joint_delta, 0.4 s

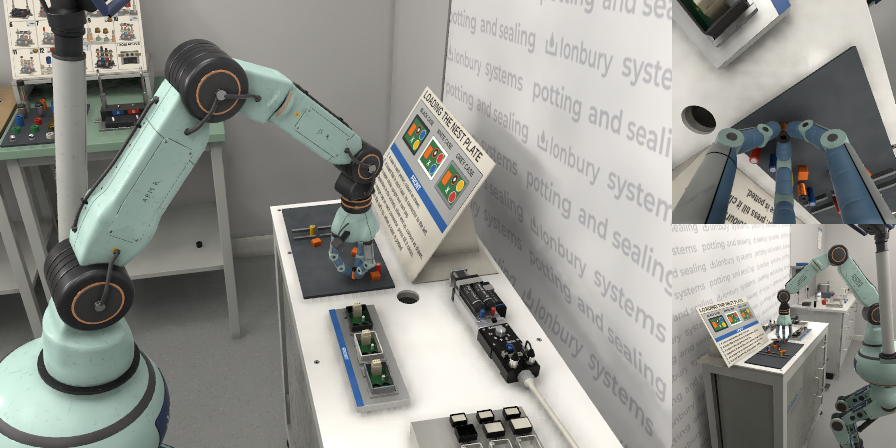R joints -20 21 102 -5 47 -93, 439 161 35, -1 0 -100, -43 90 0, 11, tips 0 -13 146, 11 6 146, -13 7 146. Torso joints 200. Base. Camera 185 -920 845, 17 83 -53, 98 -20 0

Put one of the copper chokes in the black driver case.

R519449496507553474489t500503498i495497498m505497497 B500500500
